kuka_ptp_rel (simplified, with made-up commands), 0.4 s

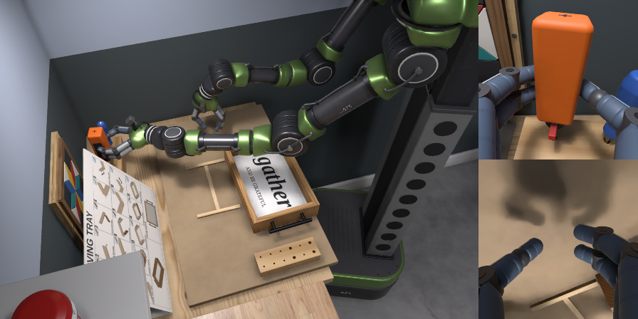R joints -26 25 82 -14 -74 -154, 615 20 919, -8 3 -100, -100 -1 8, 31, tips 0 -25 145, 12 24 147, -12 24 146. L joints 2 36 50 81 -23 11, 905 242 1029, 94 32 -15, 32 -95 -2, 35, tips 0 27 144, 12 -26 145, -12 -26 145. Torso joints 667. Base. Camera 360 1014 1951, 10 -63 -77, -99 -12 -3

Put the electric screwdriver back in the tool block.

L: PTP_REL {A1 0.00, A2 0.58, A3 -2.40, A4 4.27, A5 0.14, A6 -4.64}
L: GRIP(20.7)
